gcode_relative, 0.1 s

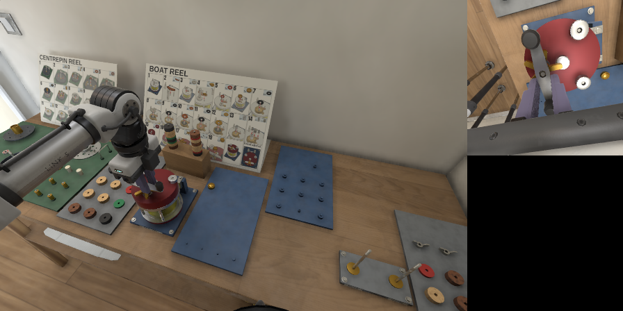R 526 341 167, 0 0 -100, 100 0 0, 18. Base. Head 18 43. Camera 249 26 602, 70 23 -68, 31 -95 0

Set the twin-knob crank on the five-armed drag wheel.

G91 G1 X0.0 Y0.0 Z-3.8 A0.0 B0.0 C0.0 S14.7
